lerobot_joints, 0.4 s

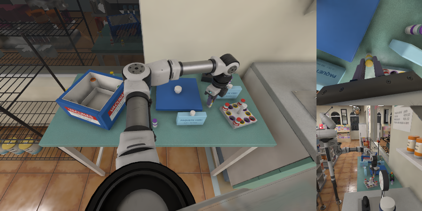R joints 2 90 93 91 90 87 63, 613 -410 46, -1 0 -100, 40 -92 0, 22. Torso joints 614. Base. Head -16 52. Camera 242 -20 599, 59 -17 -79, -27 -96 0
{"j1.pos": 2.2, "j2.pos": 89.8, "j3.pos": 93.4, "j4.pos": 90.8, "j5.pos": 89.7, "j6.pos": 86.5, "j7.pos": 63.3, "grip.pos": 20, "t1.pos": 613.9, "forward.pos": 0.0, "left.pos": 0.0, "turn_left.pos": 0.0, "pan.pos": -15.7, "tilt.pos": 51.8}

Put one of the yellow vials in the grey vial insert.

{"j1.pos": 2.1, "j2.pos": 90.0, "j3.pos": 93.2, "j4.pos": 90.9, "j5.pos": 89.5, "j6.pos": 86.7, "j7.pos": 63.3, "grip.pos": 11, "t1.pos": 614.0, "forward.pos": 0.0, "left.pos": 0.0, "turn_left.pos": 0.0, "pan.pos": -15.7, "tilt.pos": 51.8}
